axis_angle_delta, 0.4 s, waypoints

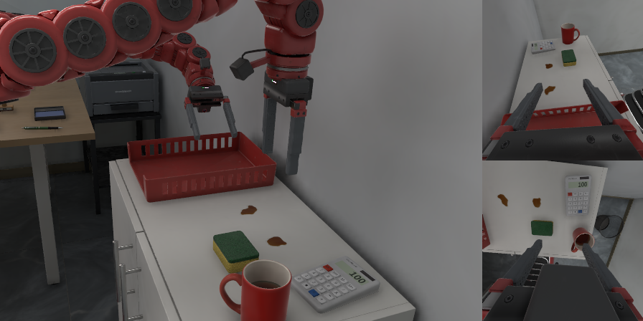R 648 -297 257, 0 0 -100, 0 -100 0, 80. L 664 60 168, -5 -85 -53, -100 5 1, 80. Camera 296 -948 565, 37 84 -40, 92 -38 5

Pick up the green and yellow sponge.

right position: 0.0 -0.1 -0.1; rotation: 0.49 0.71 0.51 0.1
left position: -1.8 -15.7 -6.6; rotation: 0.99 -0.01 -0.14 15.4
